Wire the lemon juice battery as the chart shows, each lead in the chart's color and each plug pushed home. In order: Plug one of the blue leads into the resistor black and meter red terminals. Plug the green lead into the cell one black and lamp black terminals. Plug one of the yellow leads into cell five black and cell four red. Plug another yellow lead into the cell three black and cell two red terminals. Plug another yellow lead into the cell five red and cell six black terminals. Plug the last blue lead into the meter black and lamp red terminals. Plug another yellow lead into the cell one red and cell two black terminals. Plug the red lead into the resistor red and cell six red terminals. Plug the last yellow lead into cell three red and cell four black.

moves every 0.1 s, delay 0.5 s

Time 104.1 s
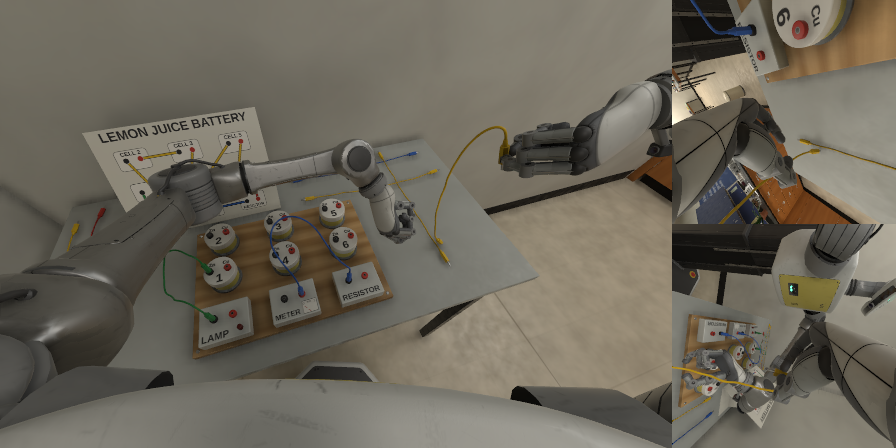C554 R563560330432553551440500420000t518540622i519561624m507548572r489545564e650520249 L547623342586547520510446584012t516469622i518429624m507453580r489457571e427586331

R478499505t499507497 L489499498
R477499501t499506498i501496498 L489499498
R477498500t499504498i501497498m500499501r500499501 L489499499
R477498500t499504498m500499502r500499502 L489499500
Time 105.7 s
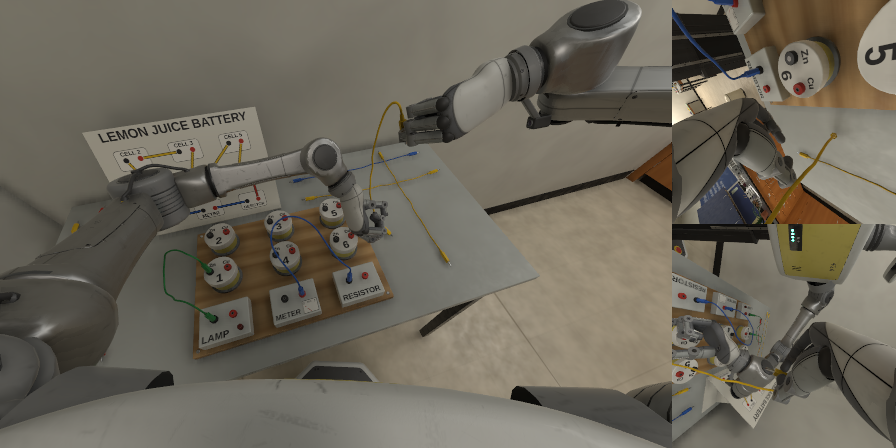C554 R528560345432553551440500420000t518540622i519561624m507548572r489545563e640523285 L530623343586547520510446584012t516469622i518429624m507453580r489457571e412586327

R539495496t499505498i501495498 L499490499497495503500
R538496496t499506497i501494497m500500499r500500499 L507482498495491505500
R538497497t499507498m500501497r500501498 L514476497493488507500
R536499498t499508497i501493496 L518473497492487508500
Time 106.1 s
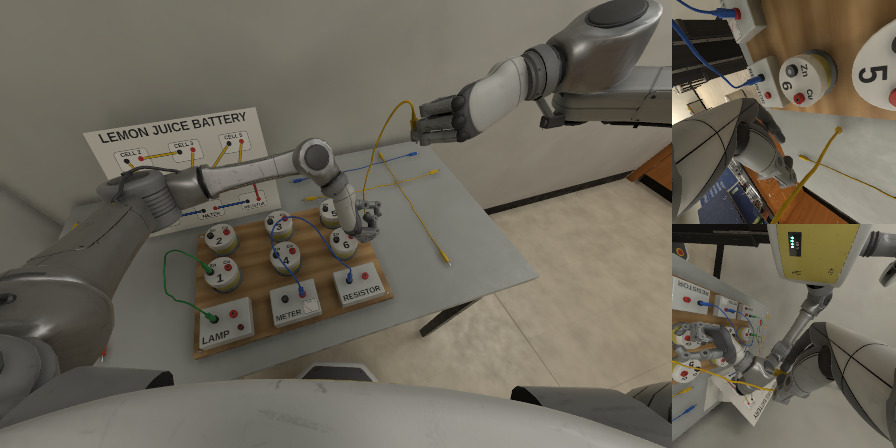C554 R535559344432553551440500420000t518540622i519561624m507548572r489545563e642522281 L526623343586547520510446584012t516469622i518429624m507453580r489457571e409586326

R534500500t499508497r500501498 L519471497492486509500
R533502502t499508497m500500499 L519471497492485509500
R532503502t499508497 L518474497492486508500
R531502501t499508497m500500499 L518482497491486508500
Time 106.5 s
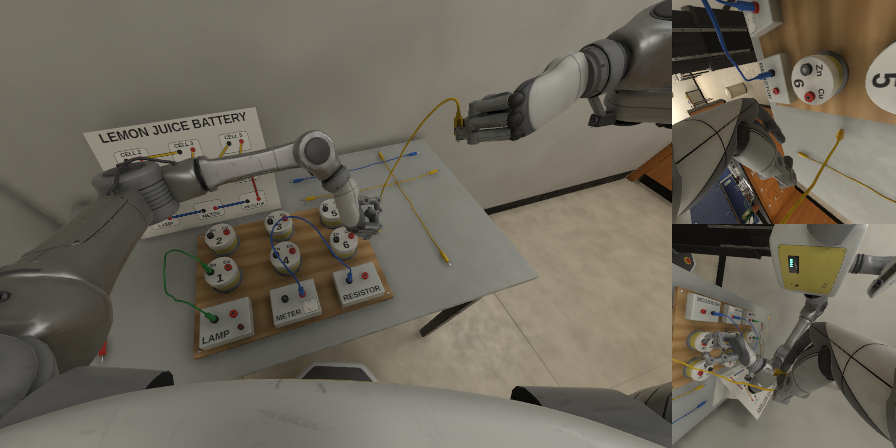C554 R552557343432553551440500420000t518540622i519561624m507548571r489546563e647521269 L527618343581553525505452587012t516469622i518429624m507453580r489457571e409582328

R531502501t498508497 L517492497491486508500
R530502501t498508497 L517507498492485508500
R527502501t498508497e500499498 L516518498492486508500
R519501501t498508497i501494497 L515523498492486507500
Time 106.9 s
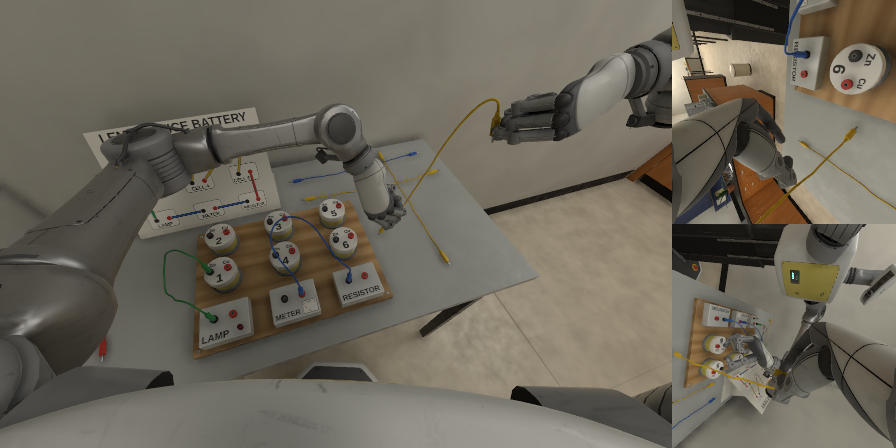C554 R567558344432552551440500420000t518540622i519560623m507549568r489547561e648522262 L535607343567566534491462592012t516469622i518429624m507453580r489457571e418570335

R510500500t498507497 L512521498493488506500
R503500499t498506498i501495498 L508515499496491505500
Rt499504498i501497499m500500501 L505509498498495503500
Rt499504499m500499502r500499502 L501504498499498501500
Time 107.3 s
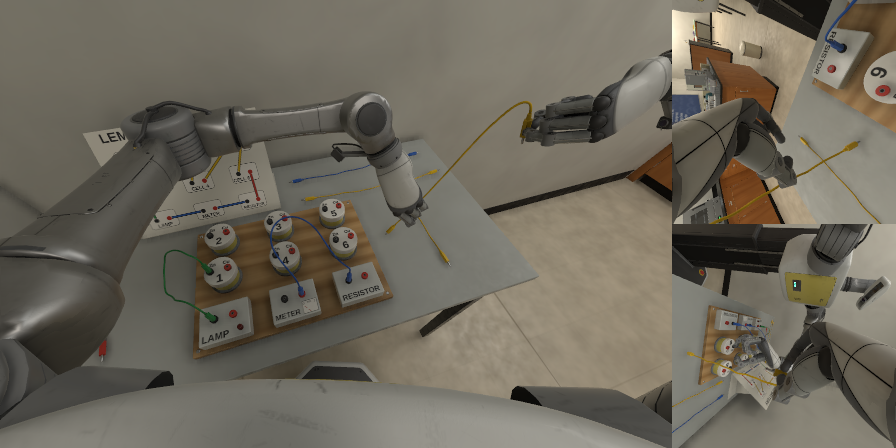C554 R581559344432552551440500420000t518540622i519560623m507549568r489547561e649522259 L542607342550578537475472593012t516469622i518429624m507453580r489457571e429562339

Rt498504499m500499503
Rt499504499m500499503r500499502
Rt499504498r500499502
R499499499t499504498
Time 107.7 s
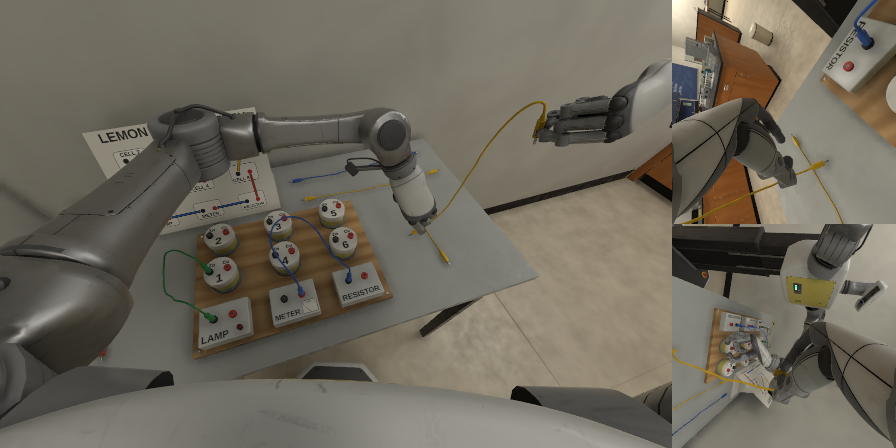C554 R585560345432553551440500420000t518540622i519560623m507549568r489547561e649522258 L547616342537586537463477590012t516469622i518429624m507453580r489457571e437564339

Rt499504498m500500501
Rt499504499
Rt499504499 L501502500500499500500
Rt499504499 L504509502501496501500
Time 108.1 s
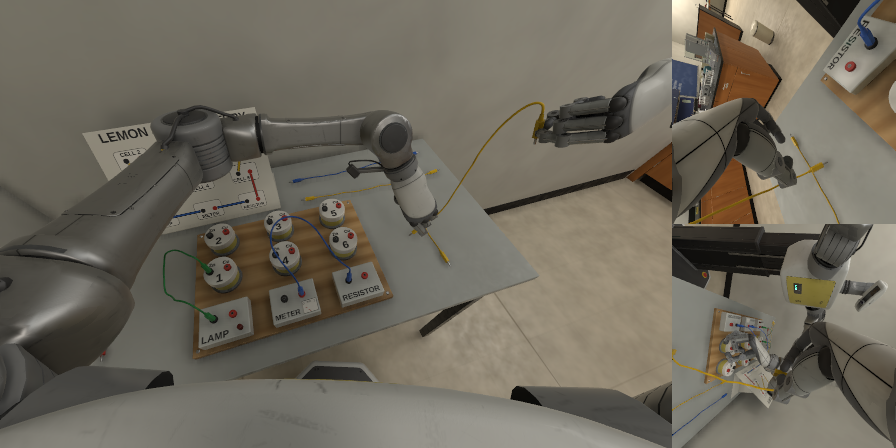C554 R585560345432553551440500420000t518540623i520561624m507547571r489546563e649522258 L547616342536586536462478590012t516469622i518429624m507453580r489457571e439564339

Rt499504498 L509518505502493502500
R499499499t499504498 L514528509502490503500
Rt499504498 L517535510502488504500
Rt499504499 L519537511503487504500
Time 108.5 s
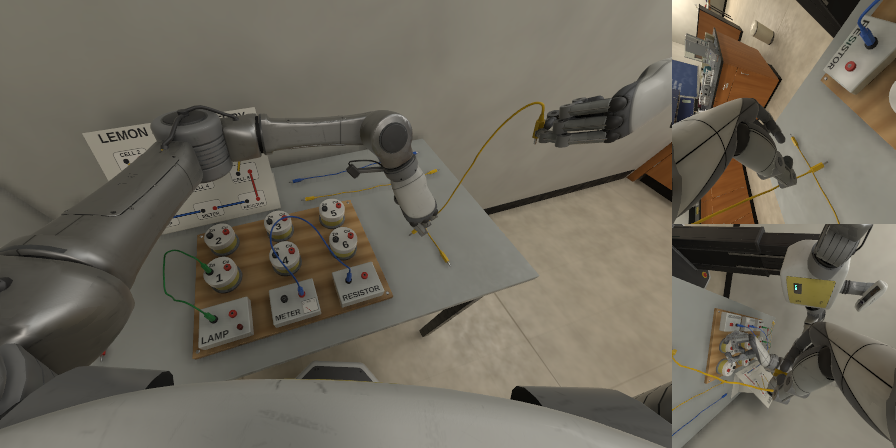C554 R586560345432553551440500420000t518540622i520560624m507547572r489545564e649522258 L547617342536586536462478590012t516469622i518429624m507453580r489457571e439564339

Rt499504499i500497499 L517535511504488504500
Rt499504499 L513532511503491503500
Rt499504498 L509527511502495501500
Rt499504498 L506522510501498500500
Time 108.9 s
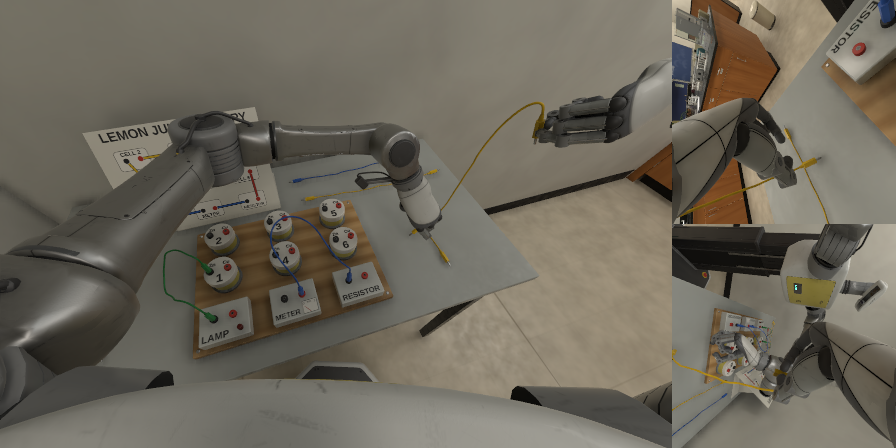C554 R586560345432553551440500420000t518540622i520561624m507547572r489545564e649522258 L552626345528587541453475585012t516469622i518429624m507453580r489457571e444566339

Rt499504498 L503517508
Rt499504498 L502512505
Rt499504498 L500506503
Rt499504498
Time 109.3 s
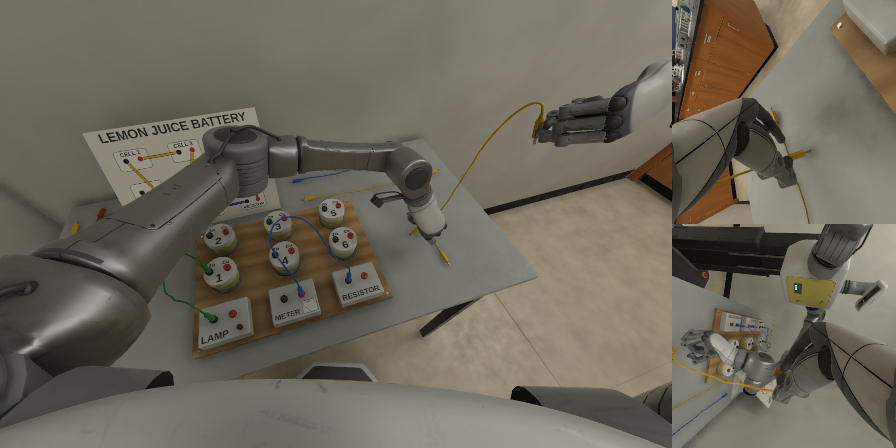C554 R585560345432553551440500420000t518540623i519561624m507547572r489545564e649522258 L558641351516586548442469576012t516469622i518429624m507453580r489457571e455570336

Rt499504498 L499499499
Rt499504499 L499499499t500499500i500501500
Rt499504499 Lt501495500i500504500
Rt499504499 Li500505500
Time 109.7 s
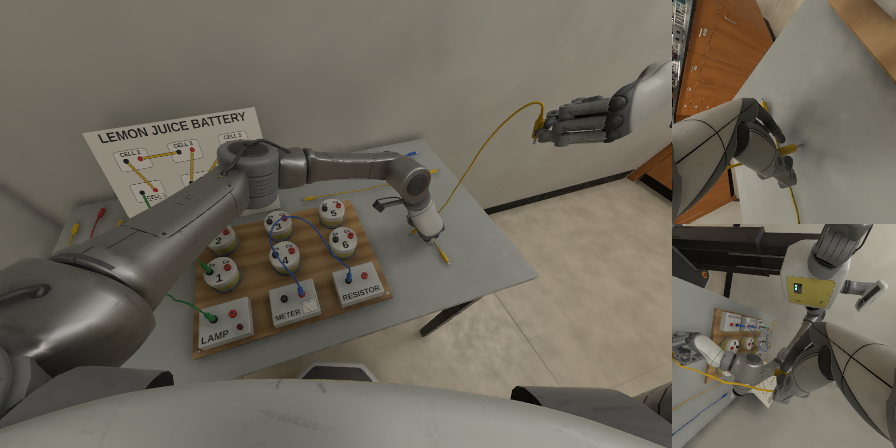C554 R585560345432553551440500420000t518540622i519561624m507547572r489545564e649522258 L560648354516586548442469575012t516469622i518429624m507453580r489457571e459576334

Rt499504498 Lt501495500i501505500
Rt499504498 Lt501495500i501505500
Rt499504498 Lt501495500i501505500
Rt499504498 Lt501495500i500505500
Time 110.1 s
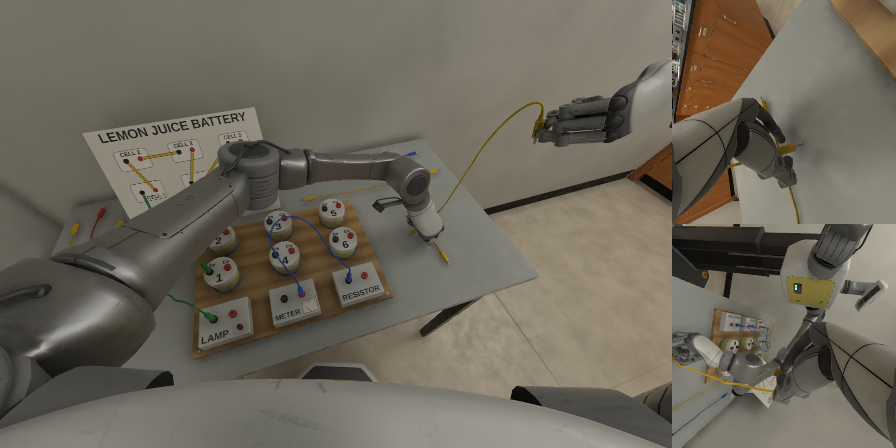C554 R585560345432553551440500420000t518540622i519561624m507547572r489545564e649522258 L560649355516586548442468575011t516469622i518429624m507453580r489457571e460576334

Rt499504498 Lt500498499i500502499
Rt498504499 Lt501494498i501506497m500500499r500499498
Rt498504499 Lt501490496i502510494m500500496r500500497
Rt498504499 Lt501487495i502513493r500500497
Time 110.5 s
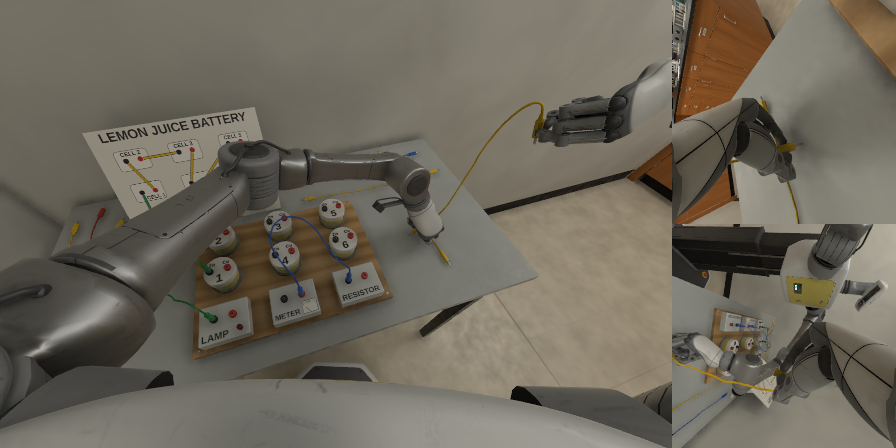C554 R585560345432553551440500420000t518540622i519561624m507547572r489545564e649522258 L560649355516586548442469575001t518462623i519435624m507453580r489457571e460576334

Rt499504498 Lt501487495m500500496r500500497
Rt499504498 Lt501488495i502512494m500500497r500500497
Rt499504498 Lt501488495m500500497r500500497
Rt498504498 Lt501488495m500500497r500499497
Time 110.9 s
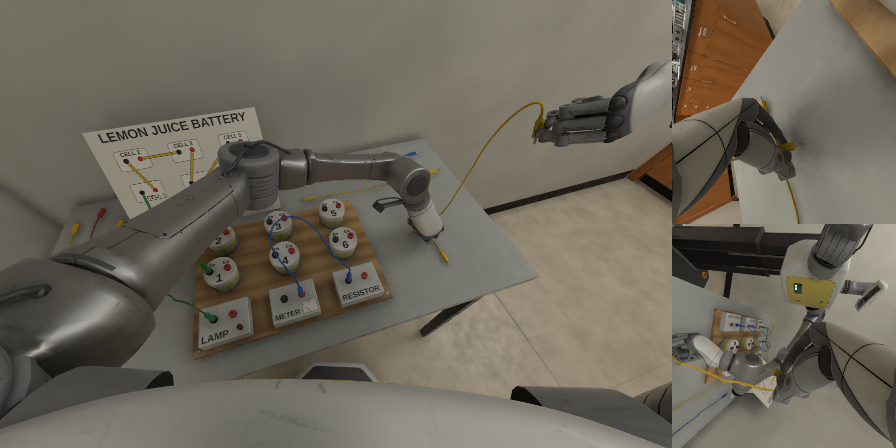C554 R585560345432553551440500420000t518540622i519561624m507547572r489545564e649522258 L560649355516586548442469575000t518460622i519437624m507453579r489456570e460576334

Rt499504498i501496498 L499498499t501488496m500500497r500499497
Rt499506498i501495497m500500499r500500499 L498493499500500499500t501488496m500500497r500499497
Rt499506498m500501498r500501498 L497485499500501498500t501488496m500500497r500499497
Rt499506498m500501497 L495472500500502496500t501488495m500499498
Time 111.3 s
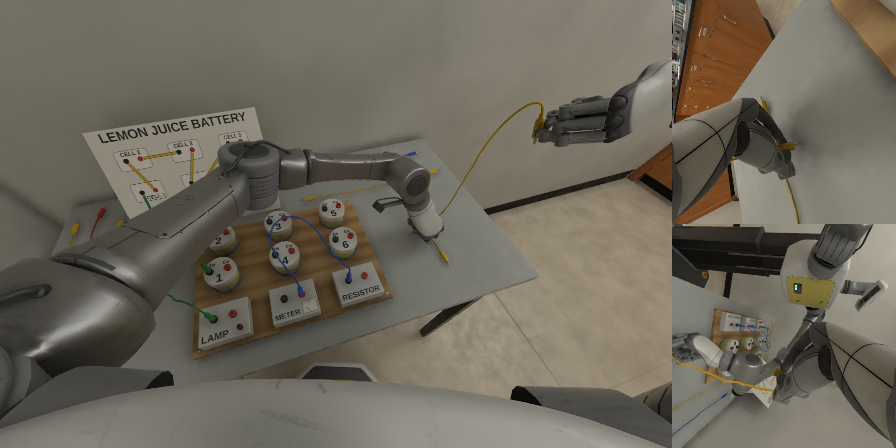C554 R585560345432553551440500420000t518540622i519561624m507547572r489545564e649522258 L560649355516586548442469575000t518459622i519438623m507453574r489457566e460576334

Rt499506498r500501498 L493460500500502495500t501488495m500499498r500499498
Rt499506498m500500498 L492452499500503494500t501488495m500499499r500498499
Rt499506498 L492449499500503493500t501488496m500499499
R495499500t499506498 L492448500500503493500t501488496
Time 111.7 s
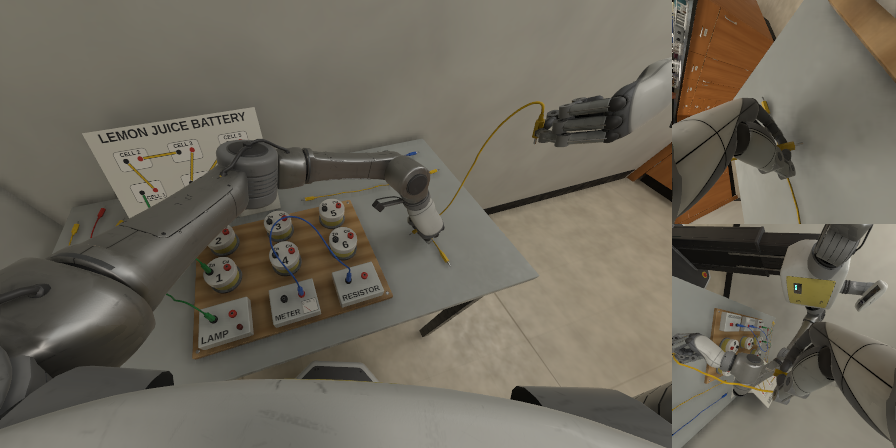C554 R585560345432553551440500420000t518539622i520560623m507547572r489545564e649522258 L560647355517586548442469575000t518459622i519438623m507453570r489455563e459576334

R489500501500499500500t499506498r500500499 L492449500500504493500t501488496
R478501504500496500500t499506498 L488454500500504494500t501488495
R467501508500494500500t499506498 L481460501500503494500t501488495
R459502511500493501500t499506498 L469472503500503493500t501488495
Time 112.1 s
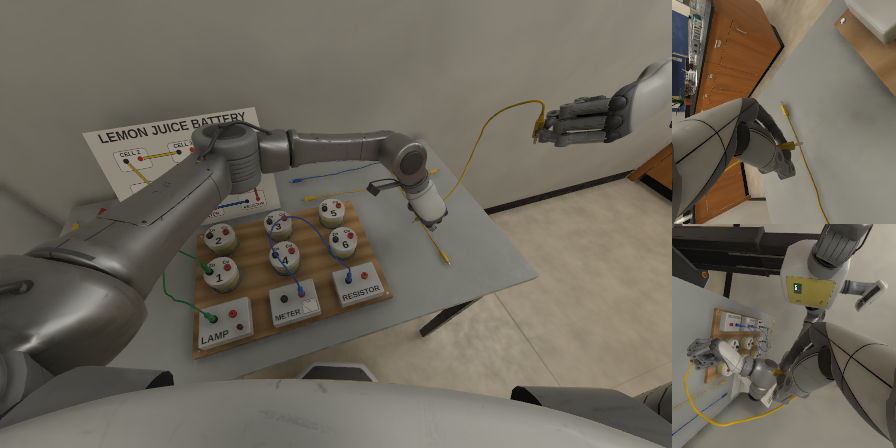C554 R585560345432553551440500420000t518540622i519560623m507548569r489546561e649522258 L558630355525584548442473577000t518459621i519438623m507452568r489453560e452569337

R456502511501493501500t499506498 L457485504500503493500t501488496
R455502510501493501500t499506498e487504538 L450492505500503493500t501488496
R455502509501492501500t499507497i501493497e486504537 L447495504500504493500t501488496
R456502510501492502500t499506498i501495498e483507540 L447497504500504494500t501488495
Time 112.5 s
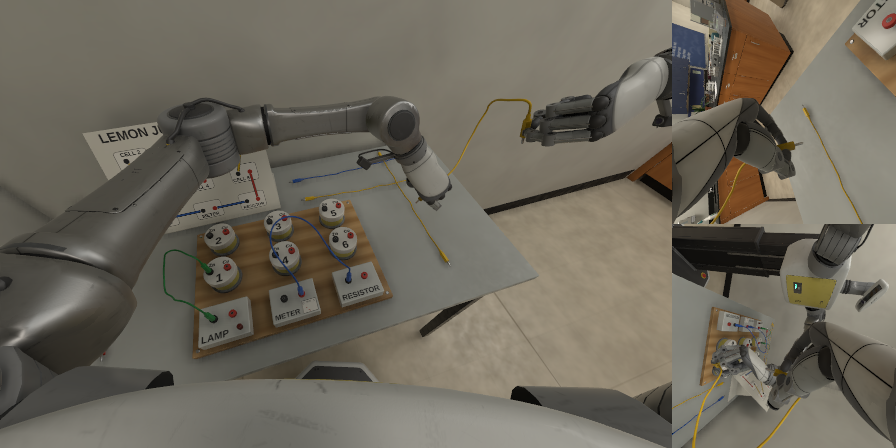C554 R579560347430553549443500418000t518540622i519561623m507548568r489546560e648522261 L554609355536581547444479580000t518459622i519438623m507451568r489453560e442562340

R457502510500493502500t499506498e481506539 L447498504500503494500t501488495
R456502510500493501500t499506498 L447498505500503494500t501488495
R455503510501492501500t498506498 L446497505500503493500t501488496
R455503511501492501500t498506498 L446497504500504493500t501488496
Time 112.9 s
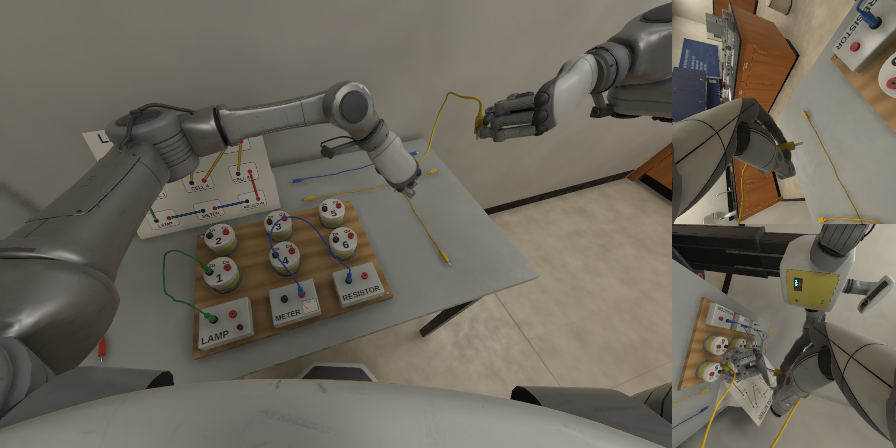C554 R561561351425552541452499412000t518540622i519561623m507548568r489546560e645524275 L537602357546576545446484582000t518459622i519438623m507451568r489453560e423563337

R456502510501493501500t498506498 L446498504500504493500t501488496
R456502510501493501500t498506497i500494497 L447498505500503494500t501488495
R456502510501493502500t498506497e465506536 L447497505500503494500t501488495
R458506510500493502500t499506498 L447497505500503494500t501488495
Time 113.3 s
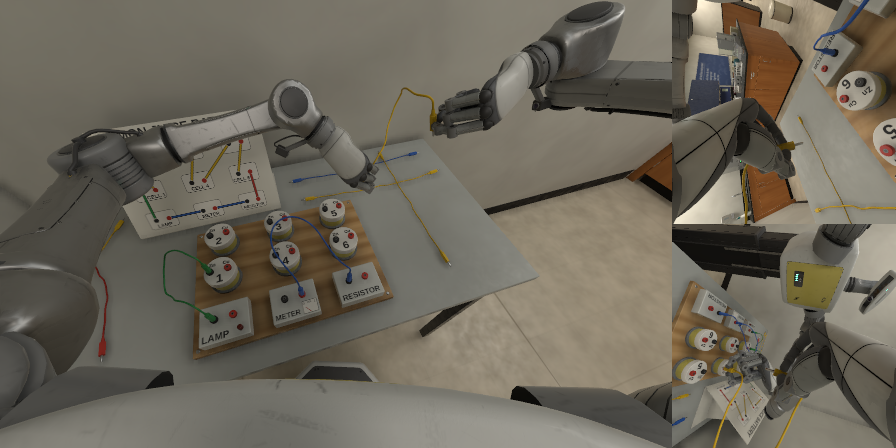C554 R542563356419550532463498407000t518540622i520561624m507548568r489546560e637526291 L515601359555571543449489585000t518459621i519437623m507451568r489453560e402570329

R461512508501493501500t498507497i501493497 L447498504499504493500t501488496
R468524505501492501500t498507497i501494497m500501499r500501500 L449498504499504494500t501488496
R475536503501492502500t498506498i501495498 L452498504500503494500t501488496
R480545502500492502500t498506498 L463498504500502496500t501488495
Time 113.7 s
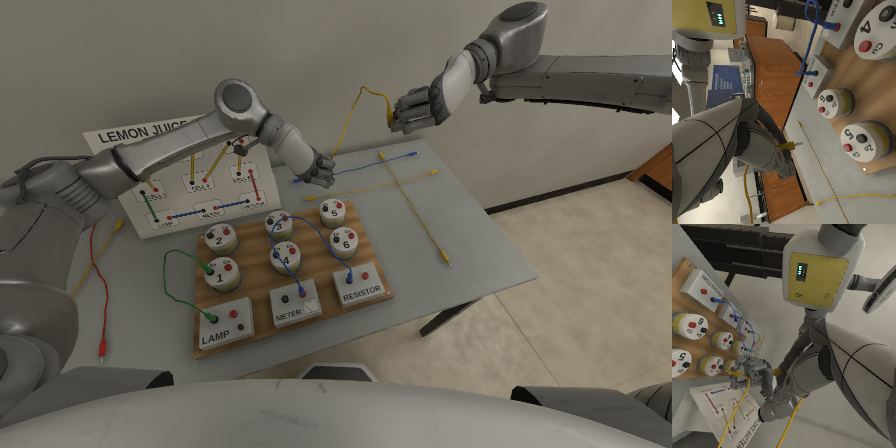C554 R523564360415548522474499403000t518540622i519561624m507548568r489546560e626530307 L493599361564565540452494588000t518459622i519437623m507451568r489453560e385575317

R481548500501491501500t498506498 L476499503500501497500t501488495
R482549500501491501500t498507497i501494497e467530517 L489500501t501488495
R482550500501491501500t498508497i501493497e464532516 Lt501488496
R482549500501492501500t499509496i502491496e464533512 Lt501488496
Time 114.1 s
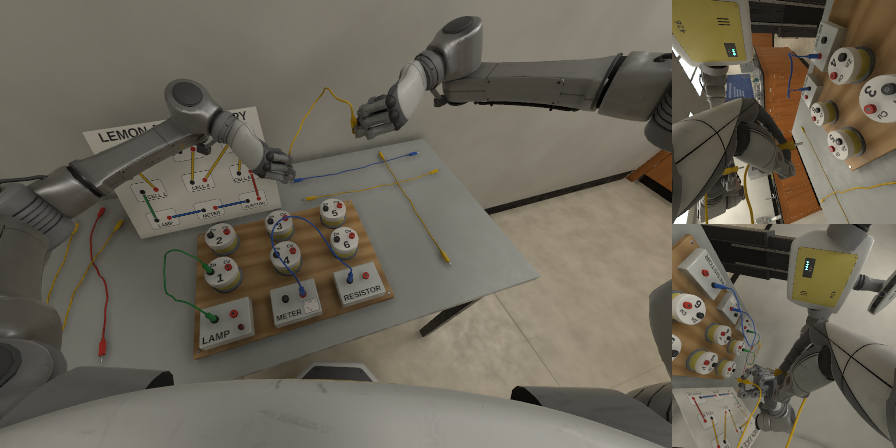C554 R508572363412547512486499401000t518540622i519560624m507549568r489547560e612534319 L471597363573559536457498590000t518459622i519438623m507451568r489453560e374576306

R483548499501492501500t499511496i502490495e462534510 Lt501488496
R487544499501494501500t499512495i502489494e466531507 Lt501488495
R491539499500496500500t499513495i502488494e471527504 Lt501488495
R496533499500498500500t499513495 Lt501488495
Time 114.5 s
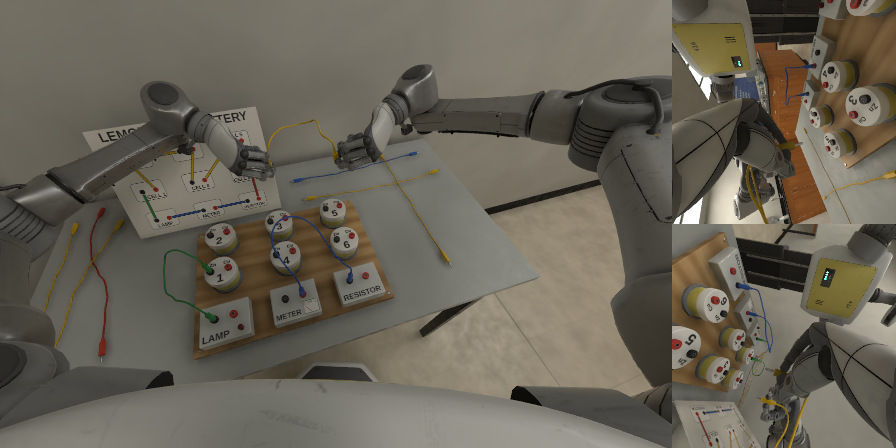C554 R499593364410544500500499400000t518540622i519560624m507549567r489547560e600548327 L462596364576555535458500591000t518459621i519437623m507451568r489453560e370577301

R500527499t499513495 Lt501488496
R502520499t499512495i501490494 Lt501488496
R501512498t498508496i500493496 Lt501488496
R501506498t498506497i500495497 Lt501488495
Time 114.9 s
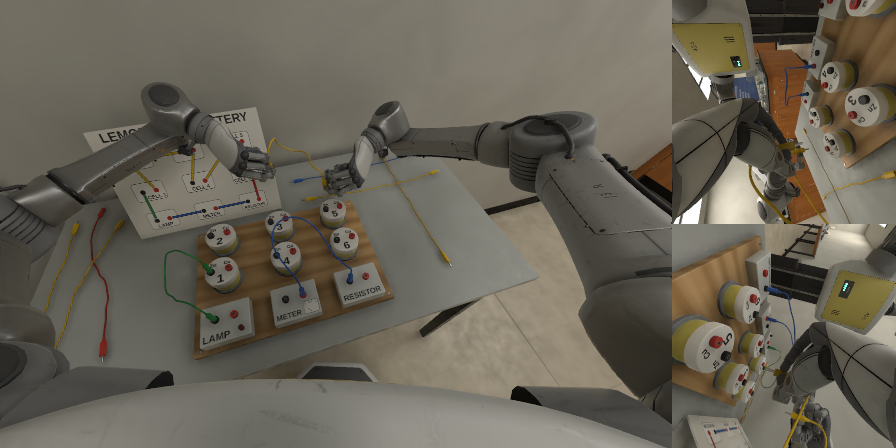C554 R492613364410542490511499401000t518540622i519560624m507549567r489547560e585562331 L462597364575556535458500591000t518459622i519437623m507451568r489453560e370577301

Rt498506498 Lt501488495
Rt498506498 Lt501488495
Rt498506498i501495498 Lt501488496
Rt498506498 Lt501488496
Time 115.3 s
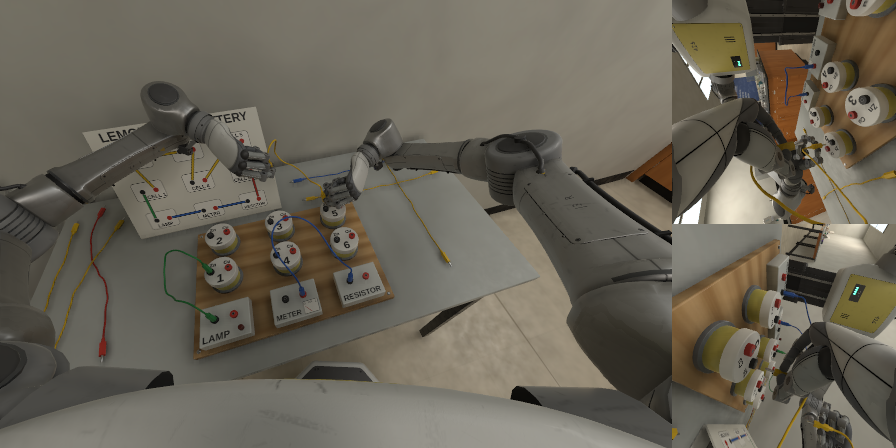C554 R491624364410542489512499401000t518540623i519560624m507549567r489547560e579570331 L462597364575556535458500591000t518459622i519437623m507451568r489453560e370577301

Rt498506498 Lt501488496
Rt498506497 Lt501488495
R503499498t498506497 L503499498t501488495
Rt498506497 Lt501488495
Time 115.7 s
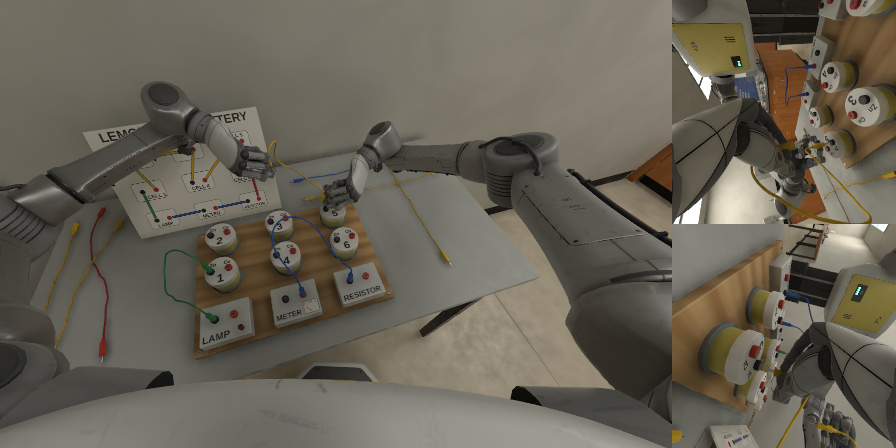C554 R491625364410542489512500401000t518540623i519560623m507549567r489547560e579571331 L462597364575556535458500591000t518459621i519437623m507451568r489453560e370577301

Rt498506498 Lt501488496
R501498499t498506498 Lt501488496
Rt498506498 Lt501488496
Rt498506498 Lt501488495
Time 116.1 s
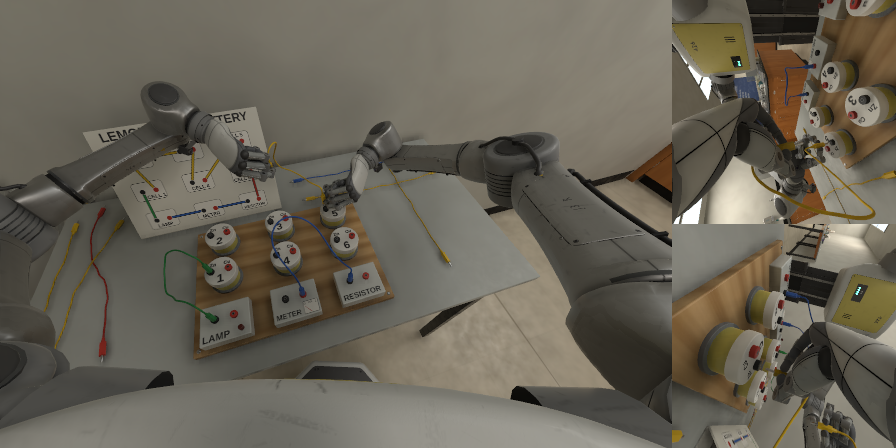C554 R491625364410542489512500401000t518540622i519560624m507549567r489547560e579571331 L462597364575556535458500591000t518459622i519437623m507451568r489453560e370577301

Rt498506498 Lt501488495
Rt498506498 Lt501488495
Rt498506497 Lt501488496
Rt498506497 Lt501488496
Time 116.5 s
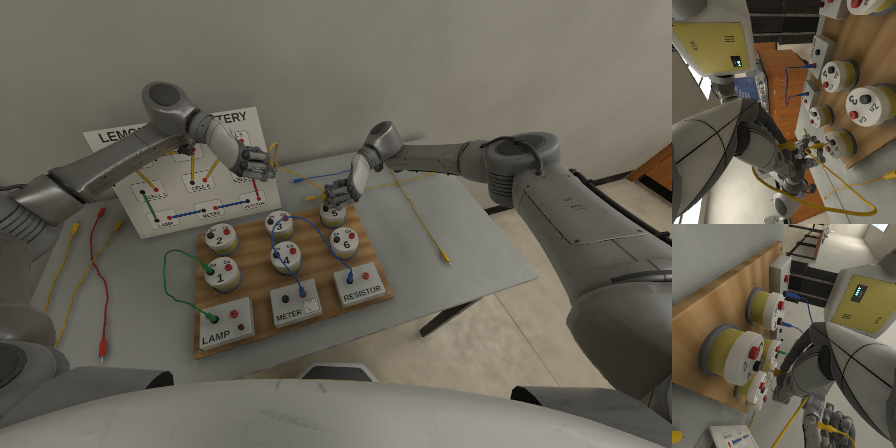C554 R492625364410542489512500401000t518540622i519560624m507549567r489547560e580570331 L463597364575556535458500591000t518459622i519437623m507451568r489453560e370577301

Rt498506497 Lt501488496
Rt498506498 Lt501488495
R501500498t498506498 Lt501488495
R501503498t498506498 Lt501488495
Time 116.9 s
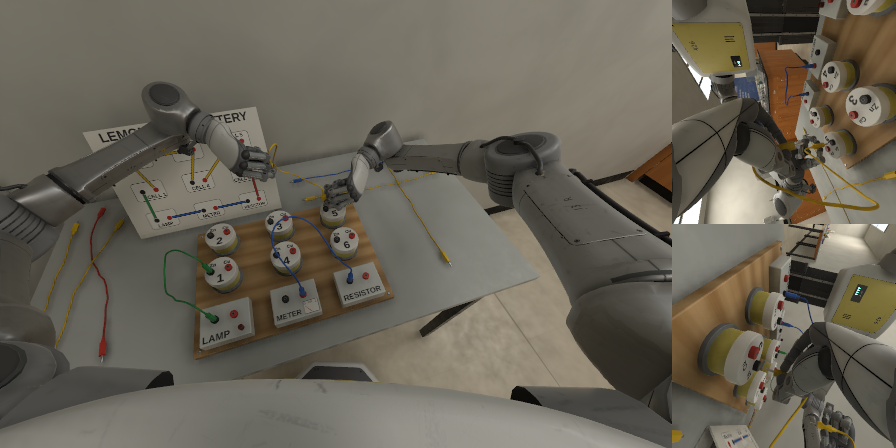C554 R492625364410542489512500401000t518540623i519560624m507549567r489547560e580570331 L463597364575556535458500591000t518459621i519437623m507451568r489453560e370577301

R500505499t498506498 Lt501488496
R500505499t498506498 Lt501488496
R501504498t498506498 Lt501488496
R502504498t498506497 Lt501488495
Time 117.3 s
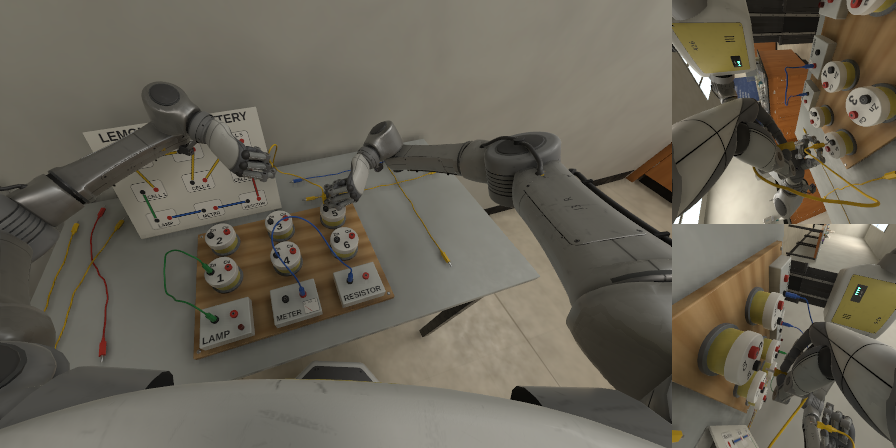C554 R492625364410542489512500401000t518540622i519560624m507549567r489547560e580570331 L463597364575556535458500591000t518459622i519437623m507451568r489453560e370577301

R502503499t498506497 Lt501488495
R502502499t498506497 Lt501488495
R502503499t498506498 Lt501488496
R502504499t498508497i501494497 Lt501488496
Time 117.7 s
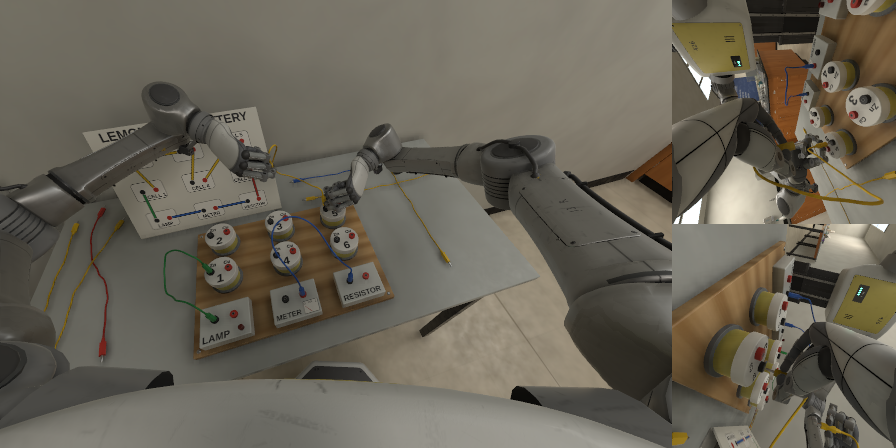C554 R492627364410542489512499401000t518540623i519560624m507549567r489547560e579572331 L463597364575556535458500591000t518459622i519437623m507451568r489453560e370577301

R503505499t498509496i501492496 Lt501488496
R502505499t498510496i502491496 Lt501488495
R501505499t498512496i502490495 Lt501488495
Rt498513495i502489494 Lt501488495
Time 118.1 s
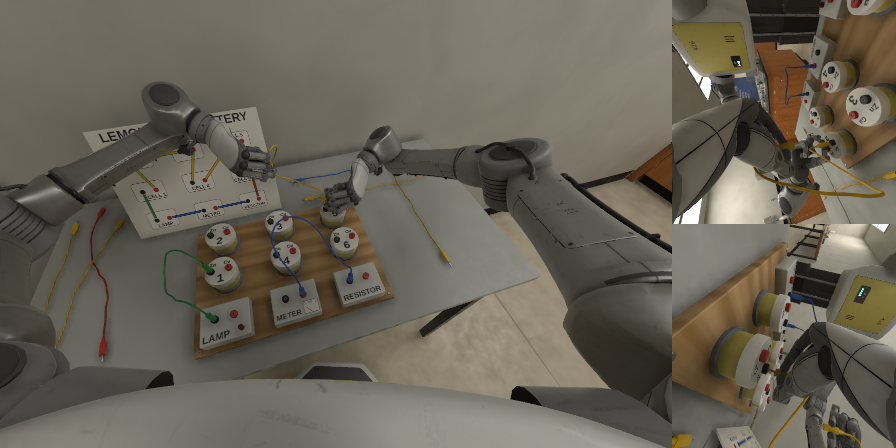C554 R492629364410542489512500401000t518540622i519560624m507549567r489547560e578573330 L463597364575556535458500591000t518459621i519437623m507451568r489453560e370577301

Rt498513495i502488494 Lt501488496
Rt498513494 Lt501488496
Rt498513494 Lt501488496
Rt498513494 Lt501488495
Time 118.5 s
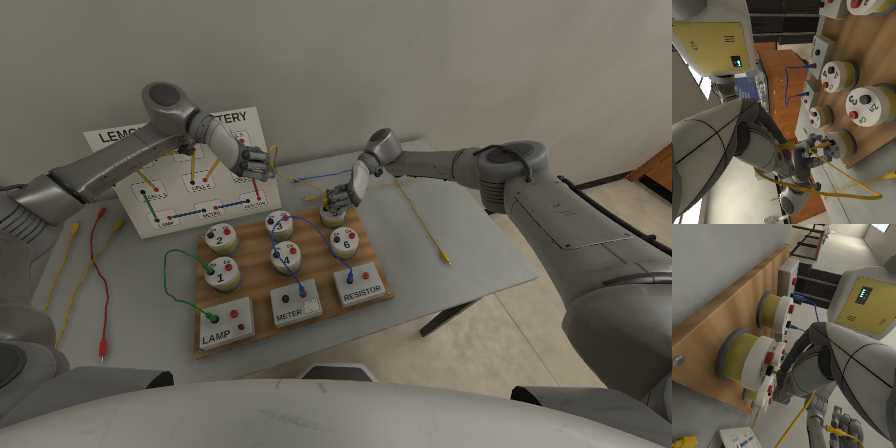C554 R492631364410542489512500401000t518540622i519560624m507549567r489547560e577574330 L463597364575556535458500591000t518459622i519437623m507451568r489453560e370577301

Rt499507497i501493496 Lt501488495
R501499499t500501500i500499500 Lt501488495
Rt500499500i500501500 Lt501488496
Lt501488496
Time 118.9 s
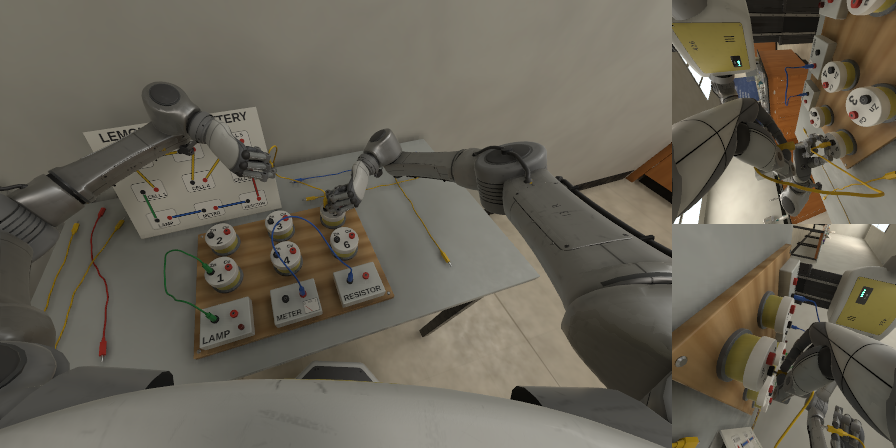C554 R492631364410542489512500401000t518540622i519560624m507549567r489547560e577575330 L463597364575556535458500591000t518459622i519437623m507451568r489453560e370577301

R500495499t500498500i500501500 Lt501488496
R500489498i500501500 Lt501488495
R500483498t499496500i499505500 Lt501488495
R500482498 Lt501488495
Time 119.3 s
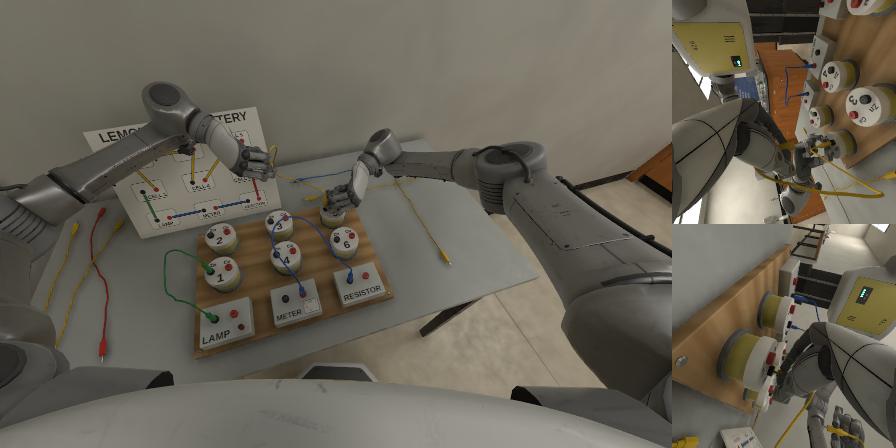C554 R493631364410542489512500401000t518540622i519561624m507549567r489547560e577575330 L463597364575556535458500591000t518459621i519437623m507451568r489453560e370577301

R498485497t500499500i500502500m500499503r500499502 Lt501488496
R497492497i500499500m500499506r500497506 Lt501488496
Rm500499506r500497507 Lt501488496
R500499498m500500507r500498507 Lt501488495
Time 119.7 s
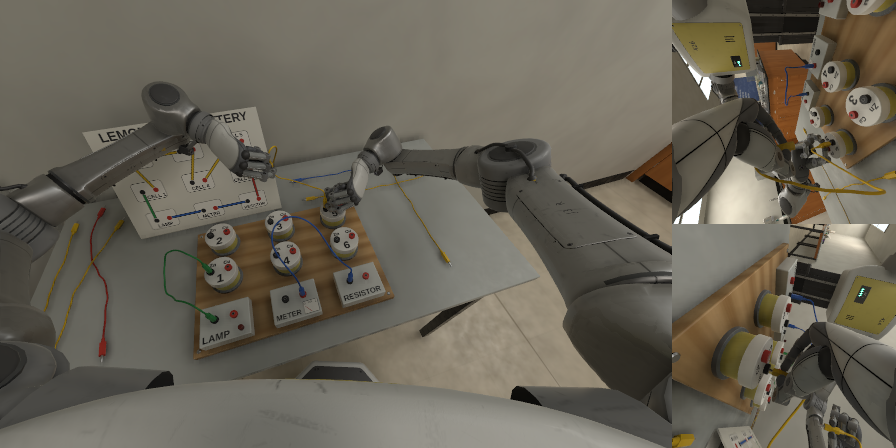C554 R492628364410543489512500401002t518538622i519563624m507549567r489547560e578573330 L463597364575556535458500591000t518459622i519437623m507451568r489453560e370577301

Rt500502500i500498500m499499508r500499506 Lt501488495
Rt501505500i501495500 Lt501488495
Rt501505500i501494500 Lt501488496
Rt501505500i501494500 Lt501488496
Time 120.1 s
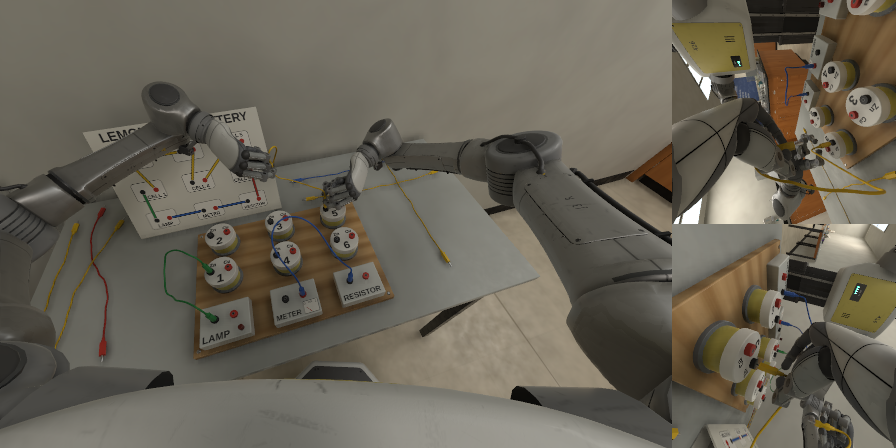C554 R491624364410543489512500401005t517536622i518565624m507548572r489545564e580570331 L463597364575556535458500591000t518459622i519437623m507451568r489453560e370577301

Rt501505500i500494500 Lt501488496
Rt500503499i500497498 Lt501488495
Rt501507497i501492496m500500498r500501498 Lt501488495
Rt501512496i502488494m500500496r500500497 Lt501488495
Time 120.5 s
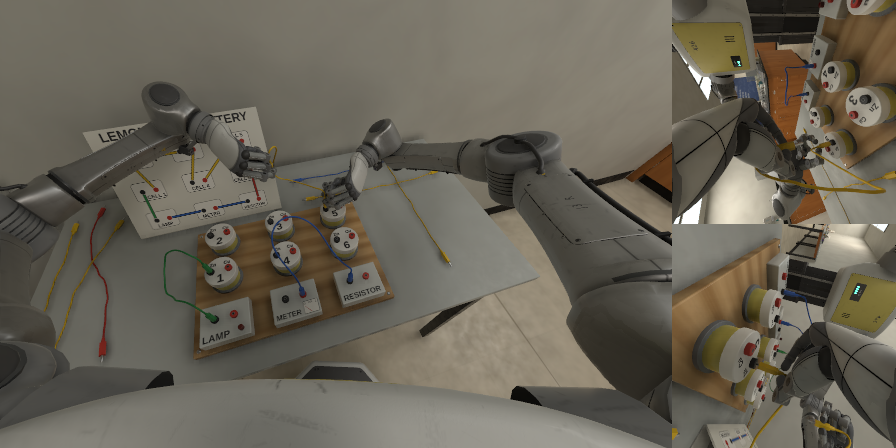C554 R491624364410543489512500401000t518539622i519563624m506547580r489543571e580570331 L463597364575556535458500591000t518459621i519437623m507451568r489453560e370577301

Rt501512496i502488494r500500497 Lt501488496
R501502498t501512496m500500497r500500497 Lt501488496
R501505498t501512496m500500497r500500497 Lt501488496
R501507498t501511496m500500497r500500497 Lt501488495
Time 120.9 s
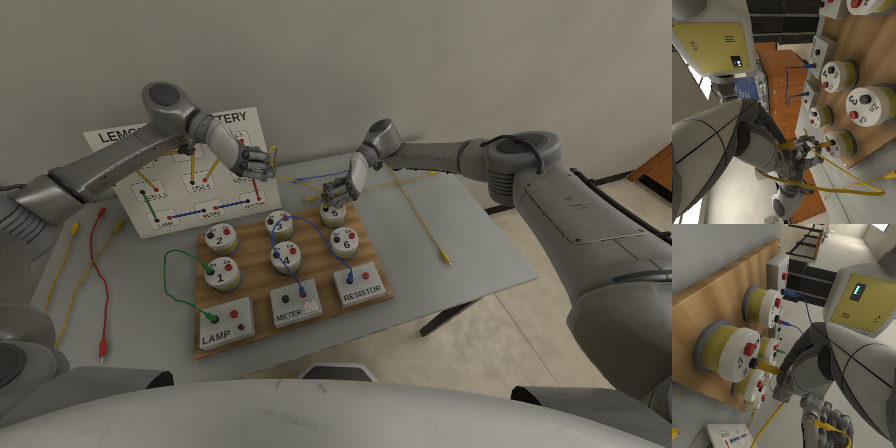C554 R491624364410542489512500401000t518541623i519560625m506547580r489543571e580570331 L463597364575556535458500591000t518459622i519437623m507451568r489453560e370577301

R500508499t501511496m500500497r500501497 Lt501488495
R500509499t501511496m500500497r500501497 Lt501488495
R499509498 L501499500t501488496
R500509498t501512495m500500497r500501497 Lt501488496
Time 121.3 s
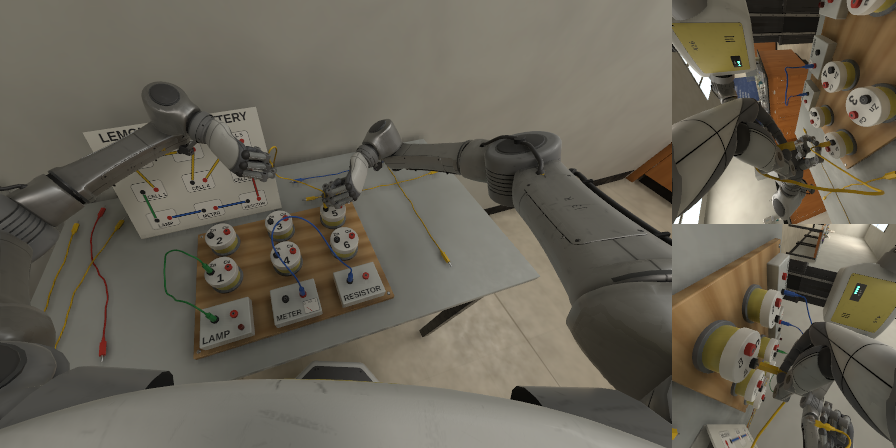C554 R491624364410542489512500401000t518542623i519559625m507547576r489544567e579570331 L463597364575556535458500591000t518459622i519437623m507451568r489453560e370577301

R500510498 Lt501488496
Rt501512496m500501497r500501498 Lt501488495
Lt501488495
Lt501488495
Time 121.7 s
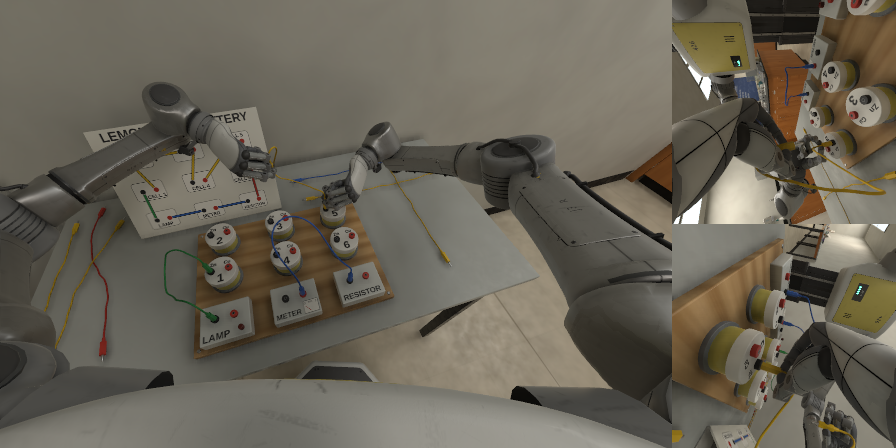C554 R491626364410542489512500401000t518542623i519559624m507547572r489545564e578572331 L463597364575556535458500591000t518459621i519437623m507451568r489453560e370577301

Lt501488496
Rt501512496m500501500r500501499 Lt501488496
Rt501507497i502493496m500500502r500500501 Lt501488496
R501508498t499498499i500502498m500500505r500499506 Lt501488495
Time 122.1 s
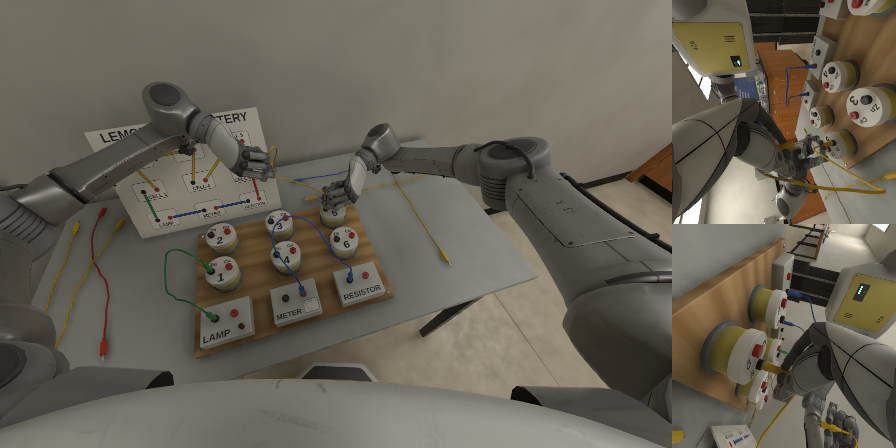C554 R490627365410542489512500401000t518542622i519559624m507547569r489546561e577573332 L463597365575556535458500591000t518459622i519437623m507451568r489453560e370577302

R501506498t499491500i499509500m500499510r500497510 Lt501488495
R502503498t498490501i498510501m500499506 L501500499t501488495
R502496498t499492500i499508500m500500503r500499505 L503502492t501488496
R504491497t500497500i500503500m500500502e501492502 L506504482501500499500t501488496
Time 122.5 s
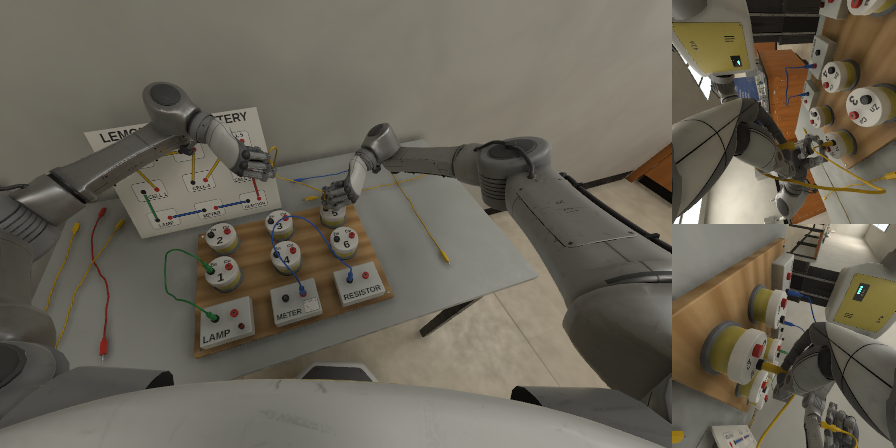C554 R490627365410542489512500401000t518542622i519559624m507548568r489546560e577573332 L463597365575556535458500591000t518459622i519437623m507451568r489453560e370577302

R508488498e504492500 L509510470t501488496
R513486499t500501500i500499500m500500502e507492500 L512516460501499498500t501488495
R517483499500500499500m500500502 L514519456501499498500t501488495
R518477498m500500502 L515520455501499498500t501488495
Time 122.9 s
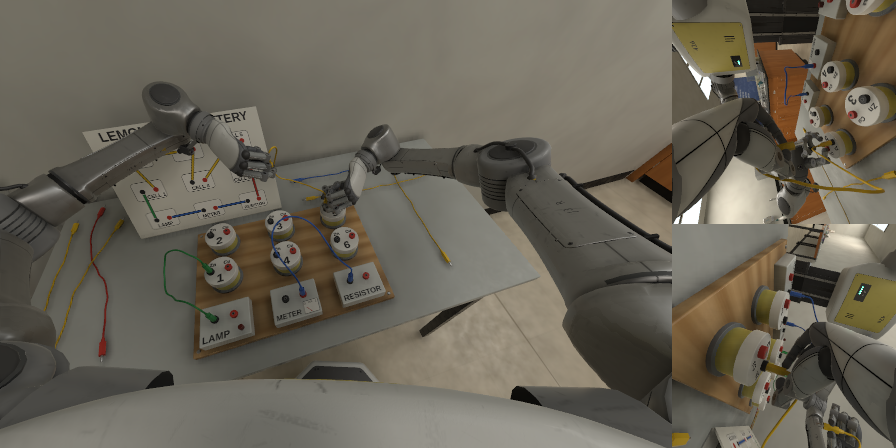C554 R491628364410543489512499401009t517533622i518568624m507547576r489543570e578573330 L463597364575556535458500591000t518459621i519437623m507451568r489453560e370577301

R510468494501499497500 L514520455501499497500t501488496
R500460488501498494500 L513520458t501488496
R492456484501498492500 L509522468500500498500t501488496
R488457484501498492500 L505524481500500499500t501488495
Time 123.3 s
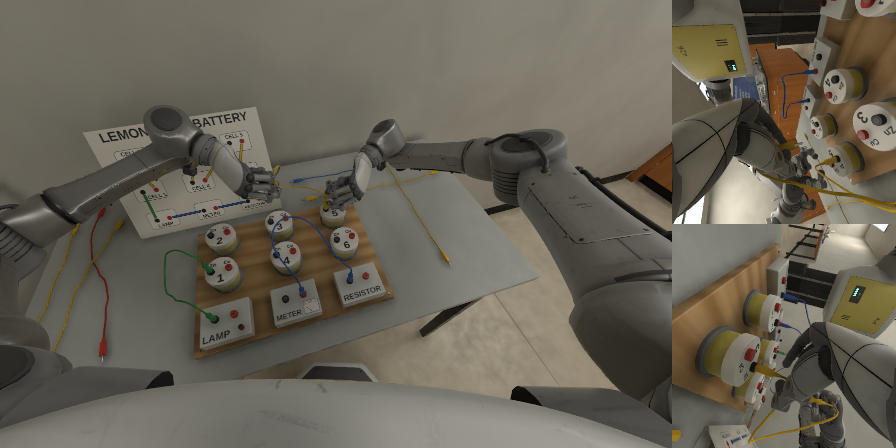C554 R494623364410543489512500401011t516531622i518570624m507547578r489543571e581569331 L467603351576554537457500590000t518459622i519437623m507451568r489453560e366580294

R490467488501498494500 L503525491t501488495
R494478492501498496500 L502525497t501488495
R499489495 L502520499t501488496
L501512499t501488496
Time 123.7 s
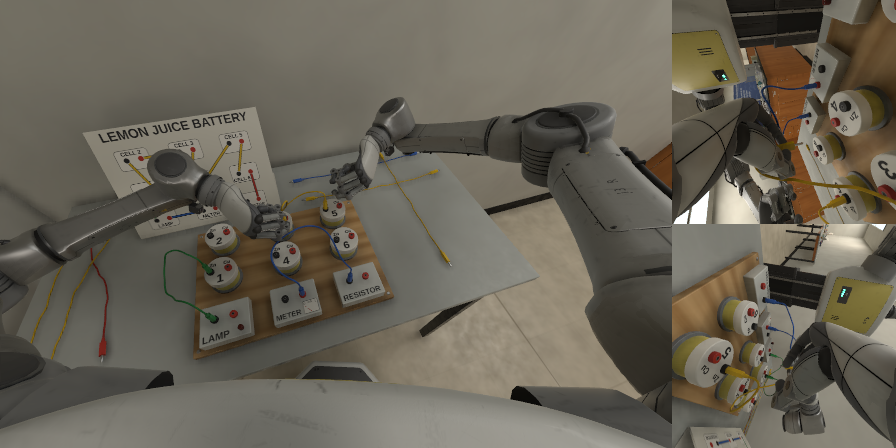C554 R497609361413549489513500401011t517531622i518570624m507547580r489543571e588558331 L472611333577551539455500589000t518459622i519437623m507451568r489453560e361586282

L501505499t501488496
Lt501488495
Lt501488495
Lt501488495
